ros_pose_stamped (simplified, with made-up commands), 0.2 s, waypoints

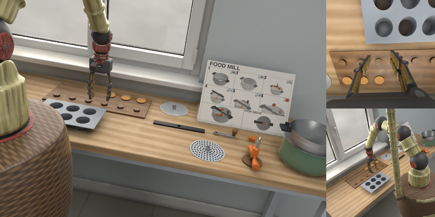R 618 251 76, -2 -1 -100, -46 89 0, 63. Base. Camera -222 -603 668, 76 46 -47, 57 -81 13
pose: {position: {x: 0.6183, y: 0.2509, z: 0.0764}, orientation: {x: 0.239, y: -0.971, z: 0.003, w: 0.009}}
gripper: {position: 0.0629}
base: {forward: 0.0000, left: 0.0000, turn_left: 0.000}

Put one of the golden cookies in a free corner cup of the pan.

pose: {position: {x: 0.6688, y: 0.2720, z: 0.0762}, orientation: {x: 0.239, y: -0.971, z: 0.002, w: 0.004}}
